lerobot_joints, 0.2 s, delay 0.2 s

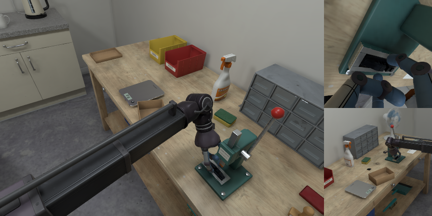R joints 82 163 185 -30 -92 95, 35 -787 46, -50 -2 -87, -87 -3 50, 36, tips 0 29 102, 22 12 149, -21 12 149. Torso joints 580. Camera -171 -391 673, 61 -44 -67, -56 -83 4
{"j1.pos": 82.2, "j2.pos": 163.2, "j3.pos": 184.8, "j4.pos": -29.8, "j5.pos": -92.5, "j6.pos": 94.8, "grip.pos": 26, "thumb_x.pos": 0.0, "thumb_y.pos": 28.8, "thumb_z.pos": 101.8, "index_x.pos": 21.9, "index_y.pos": 12.5, "index_z.pos": 149.0, "middle_x.pos": -21.2, "middle_y.pos": 12.0, "middle_z.pos": 149.4, "t1.pos": 579.6}

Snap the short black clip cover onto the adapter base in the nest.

{"j1.pos": 78.3, "j2.pos": 165.9, "j3.pos": 187.4, "j4.pos": -37.3, "j5.pos": -94.3, "j6.pos": 95.7, "grip.pos": 29, "thumb_x.pos": 0.0, "thumb_y.pos": 28.7, "thumb_z.pos": 101.9, "index_x.pos": 25.3, "index_y.pos": 14.2, "index_z.pos": 147.5, "middle_x.pos": -24.6, "middle_y.pos": 14.8, "middle_z.pos": 147.6, "t1.pos": 579.6}
